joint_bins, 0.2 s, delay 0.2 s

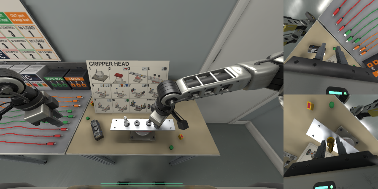R joints 87 31 -107 124 -103 76 -135, 310 -81 940, 0 0 -100, -76 65 0, 33. L joints 89 90 -100 130 -97 82 163, 301 350 990, 0 0 -100, 84 54 0, 34. Torso joints 490. Base. Head 0 49. Camera 118 0 1360, 66 0 -75, 0 -100 0

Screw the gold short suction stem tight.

128 128 128 128 128 128 125 76 128 128 128 128 128 128 128 79 128 128 128 128 128 128
